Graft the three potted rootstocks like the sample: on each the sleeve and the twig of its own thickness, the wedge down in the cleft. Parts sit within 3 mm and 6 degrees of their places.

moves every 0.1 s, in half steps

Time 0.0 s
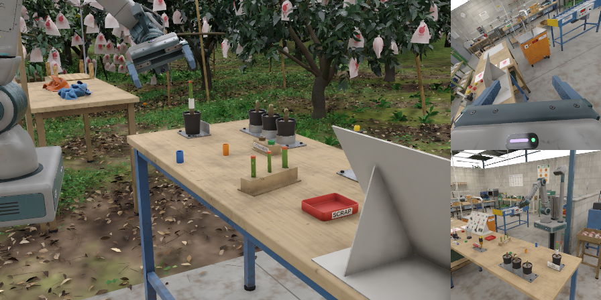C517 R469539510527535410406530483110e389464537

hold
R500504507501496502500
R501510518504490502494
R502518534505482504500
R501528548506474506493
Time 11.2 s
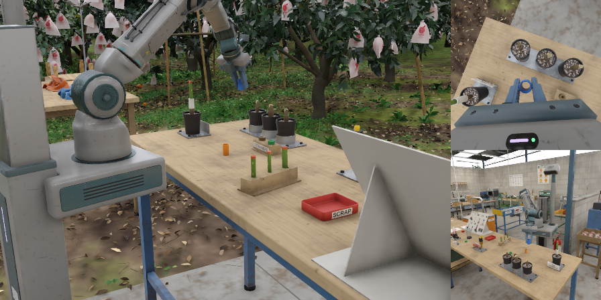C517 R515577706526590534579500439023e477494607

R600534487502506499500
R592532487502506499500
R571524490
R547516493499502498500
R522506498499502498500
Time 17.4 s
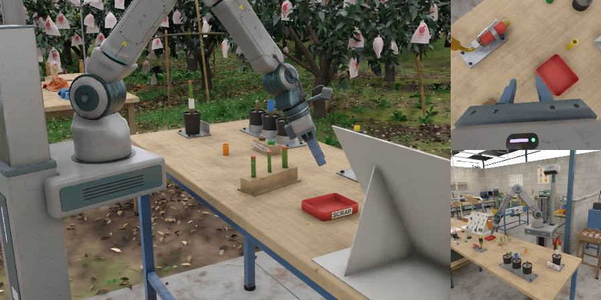C517 R560602553545589495488500401040e477482551

R540524395499520498500
R541524397499520498500
R542524394500520500500
R541526401500518500500
R541526404499518498500
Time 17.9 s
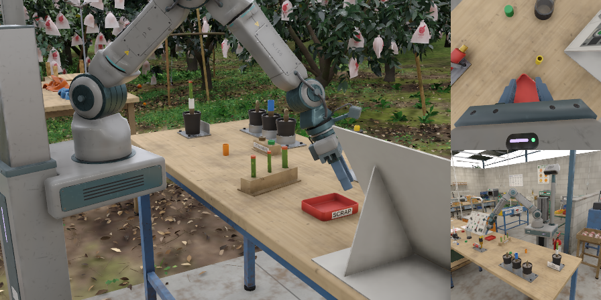C517 R572609524543589486469500405040e484493536

R536522420499514498500
R526516442499510498500
R515510466500506500500
R506504487
hold
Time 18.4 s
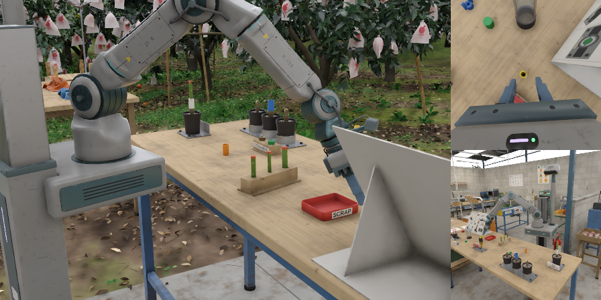C517 R577613513543589483463500407040e488501529

R500498500
hold
R504506500
R514520501
R522536498499500498495
R526546496
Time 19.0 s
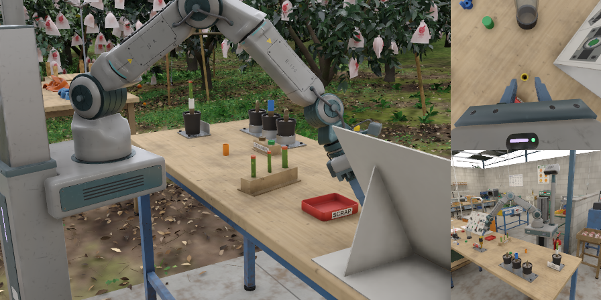C517 R580617513543589483463500407035e491504529

R523544496500500500497
R516534495
R510520497
R504508500
hold
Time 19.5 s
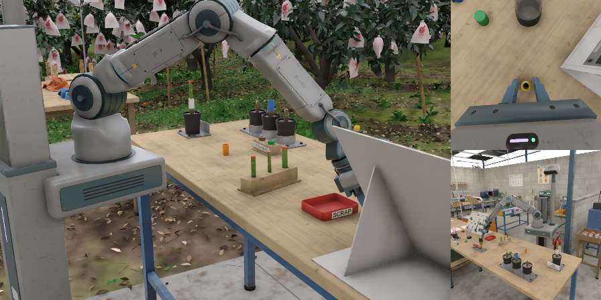C517 R584624512543589483463500407032e495511529

hold
R500498500500500500483
hold
hold
hold
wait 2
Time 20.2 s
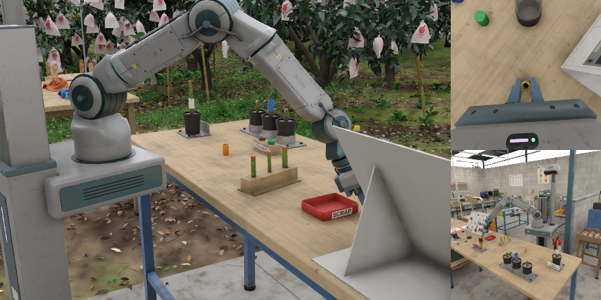C517 R584624512543589483463500407017e495511529

R498482501500500500497
R498462508
R490446534500496500500
R484444563500490500500
R479448587500486500500
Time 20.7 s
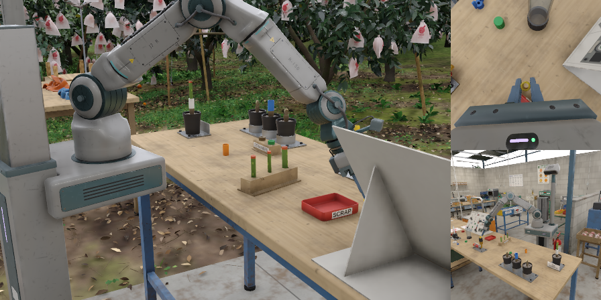C517 R581613521544589485467500406017e491503531

R478456599500486500500
R475462603500484500500
R476462605500484500500
R473462604500484500500
R474464606501484502500
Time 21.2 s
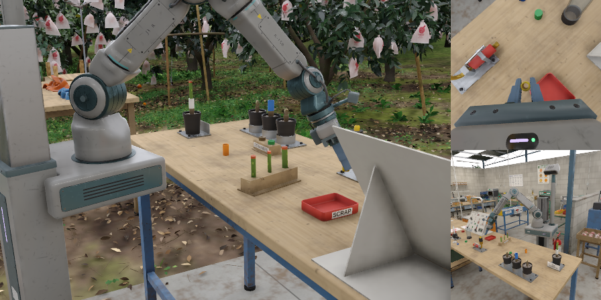C517 R574603548546588491481500402017e485491545

R474468606501484502500
R474470606500484500500
R474472609500484500500
R474472609500482500500
R474476606500484500500
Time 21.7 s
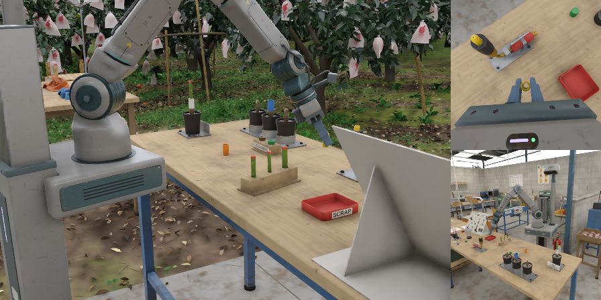C517 R567595575547588498496500400017e479483556

R476478608500484500500
R475480610501484502500
R474482609501482502500
R471486608500482500500
R473488611500482500500
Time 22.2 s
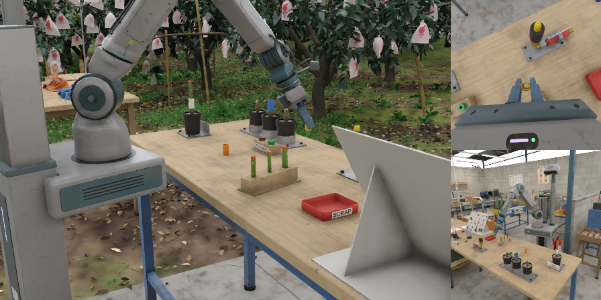C517 R560591601546589504510500400017e476480567

R474490613500484500500
R474494609500484500500
R472496610500482500500e499504549
R471498612500482500500e501508548
R473500611500484500500
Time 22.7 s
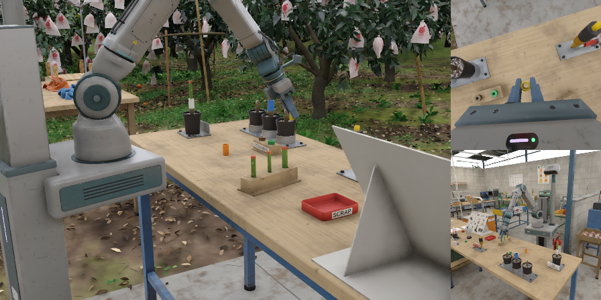C517 R552589633545589512526500404017e475481578

R475500610502484499500
R472498610502482499500
R470498611500482500500
R473498611500482500500
R473498611500484500500
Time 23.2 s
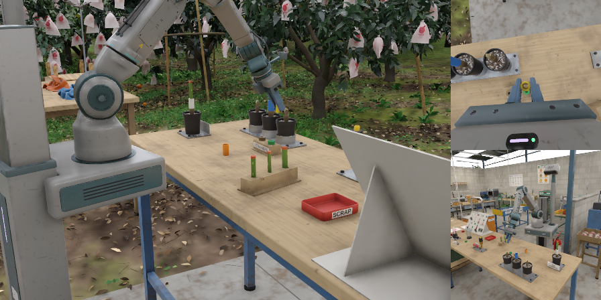C517 R544589662542589519541500409017e477486590

R472498610500484500500
R470498611500482500500
R472498610502482499500
R472496610502484499500
R471496612500484500500
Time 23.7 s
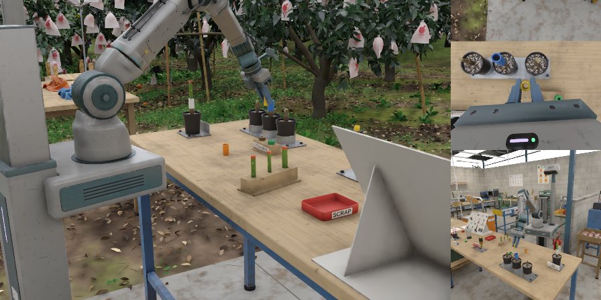C517 R536588690539589525554500416017e480494603

R473496611500482500500
R472496610500482500500
R471494608502482499500
R472496605502484499500
R476496596500486500500
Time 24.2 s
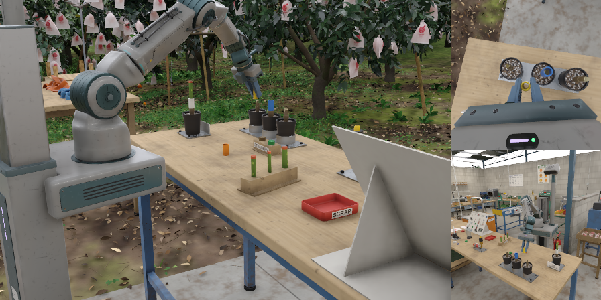C517 R529587718535589530566500425017e480508619

R481496574500488500500
R486498550502492499500
R494498525502496499500
hold
hold
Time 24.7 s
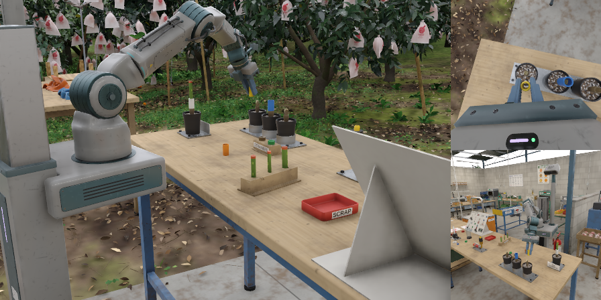C517 R526587728533589532570500429017e478516627

hold
hold
R510502508
R519502517
R523508523
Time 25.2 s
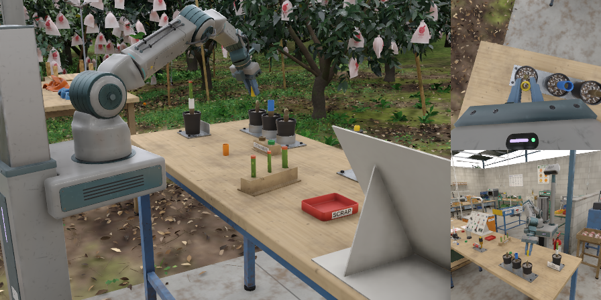C517 R529587730533589532570500428017e479519629

R523508523
R516510516
R510512508
R502514503
R501516502
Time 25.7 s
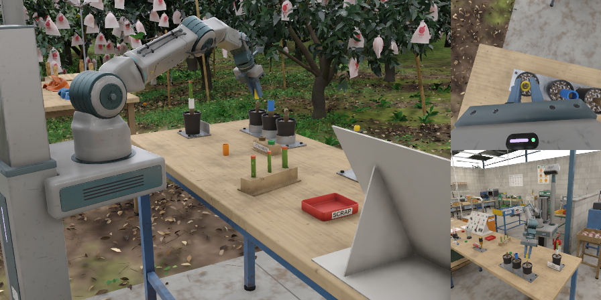C517 R532590733533589532570500429017e478527633

R500518500
R500520500
R500522500
R500526500
R500522500
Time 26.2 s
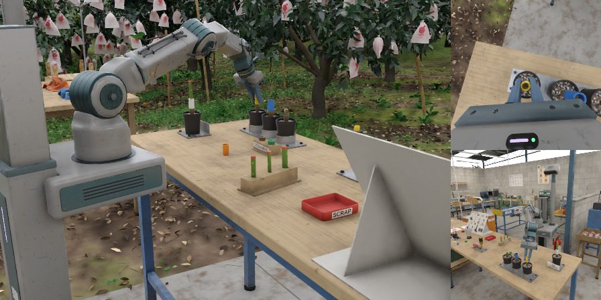C517 R532596733533589532570500429017e479528633

R500518500
hold
hold
hold
R500502500500500500521
hold
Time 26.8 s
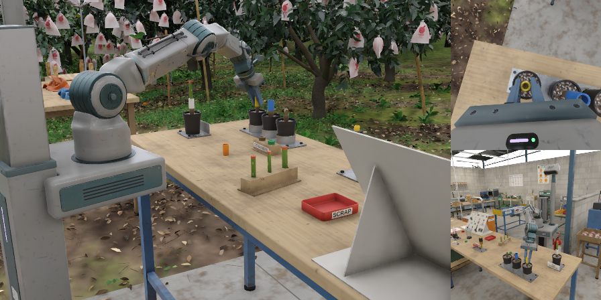C517 R532598733533588533570500429034e479529634

hold
hold
R497490495
R492476491
R482460478
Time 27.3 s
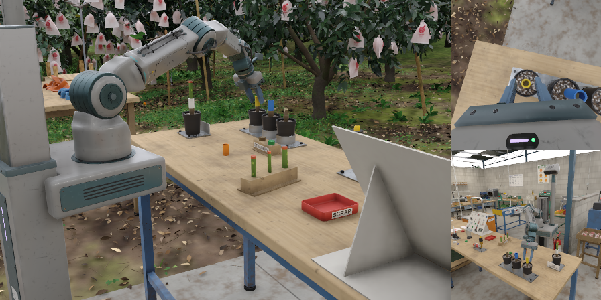C517 R530595732533588533570500429038e479527632

R472454461
R464466440498500501500
R461498419
R458524406499502503500e501422434
R460532401499502503500
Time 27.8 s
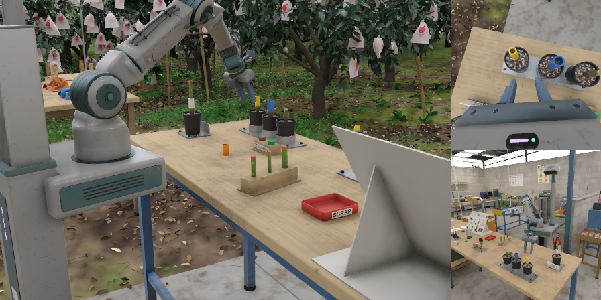C517 R521593713533589532569500428038e479506619

R458532402498500504503
R459532403497500502500
R457532404
R459532403498502501500
R459532403
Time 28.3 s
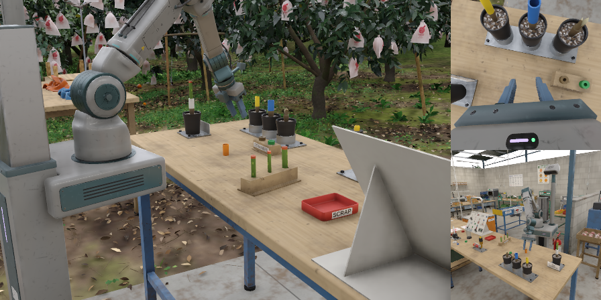C517 R511601687533589531569500428041e472490607

R457532404498500504500
R457532404
R460532405498502501500
R463528418
R468522435498502501500
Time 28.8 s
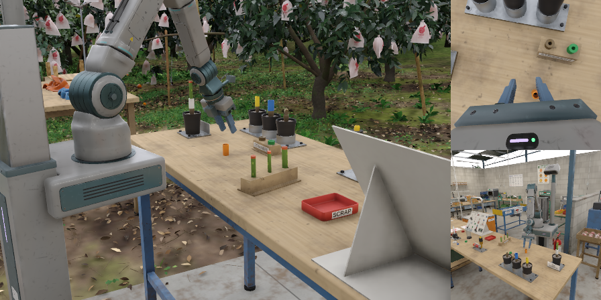C517 R502608666532590530569500427041e458481607

R477520446
R484520449
R483516456498500501500
R482512466
R490506480
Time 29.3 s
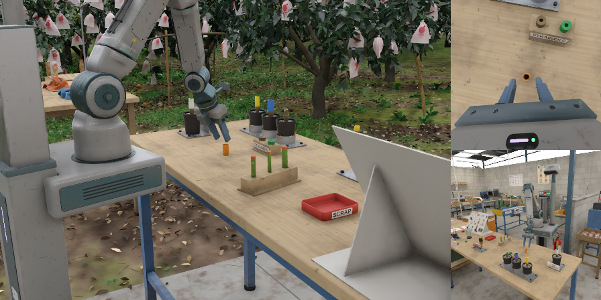C517 R496612653531591529568500427041e464480600

hold
hold
hold
R503516505
R508532509501500502497
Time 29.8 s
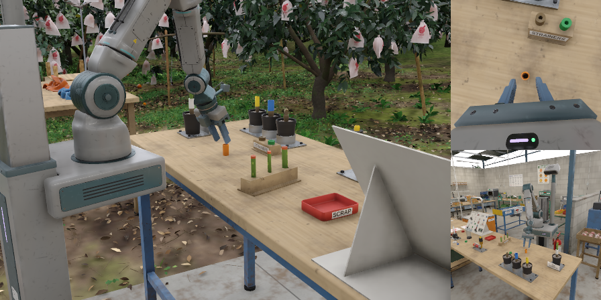C517 R496614653531591529568500427041e465481599

R514546515
R516548516502500499497
R513540513
R510528508
R505514504
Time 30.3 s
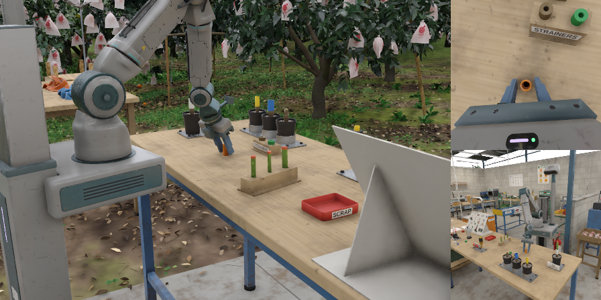C517 R499624656531590529568500427035e477491602

hold
hold
R500498500500500500483
hold
R500500500
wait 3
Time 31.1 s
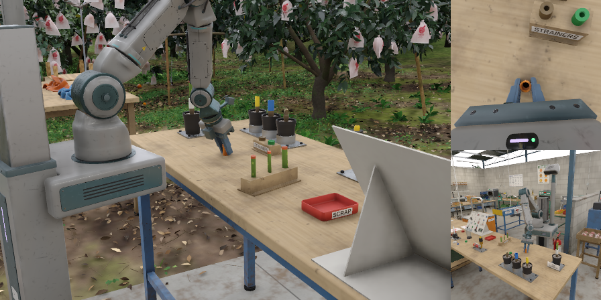C517 R500624656531590529568500427020e477491602

R500484500500500500497
R505466501
R522450510
R537444520498500501500
R539454523
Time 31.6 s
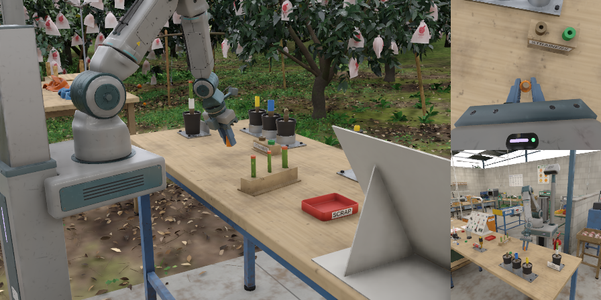C517 R504616658531591529568500427020e467485605

R531472521
R527482514e432504561
R529482513502502499500e439508557
R527480514e454510544
R535478516
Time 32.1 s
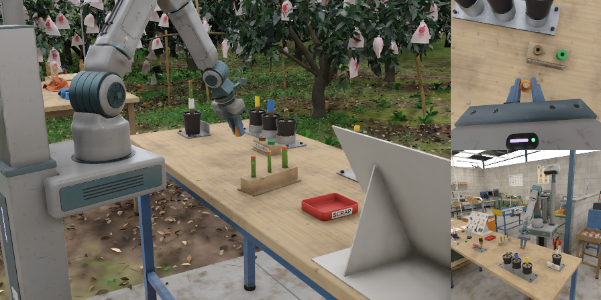C517 R510610663531590530568501427020e450485619

R554468524499500498500
R570456535
R577452540
R582452540
R582450540
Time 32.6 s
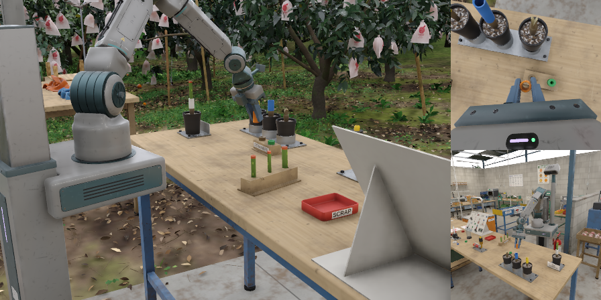C517 R526600671531590529568500427020e446492629

R578450542501500497500
R575454539
R567460535
R552470525
R533480516
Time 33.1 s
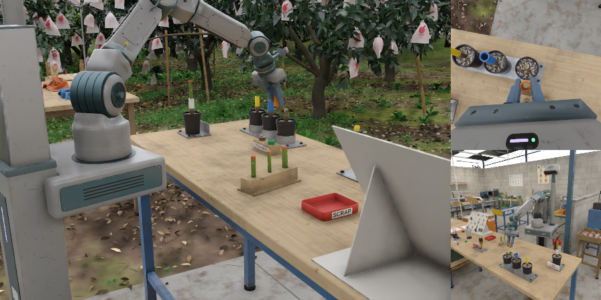C517 R546588682532590529568500427020e453501634

R514490508
hold
hold
R501500502
R510500508
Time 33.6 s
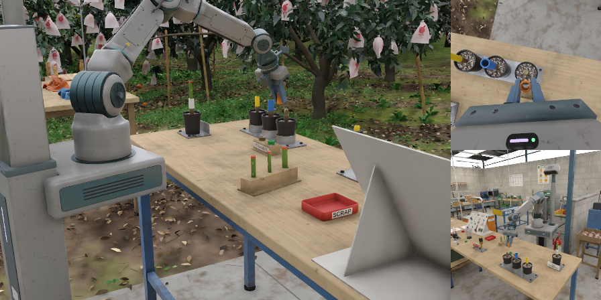C517 R548587683532590529568500427020e454502634

R519504517
R524508521
R526512520
R518512515
R511516510
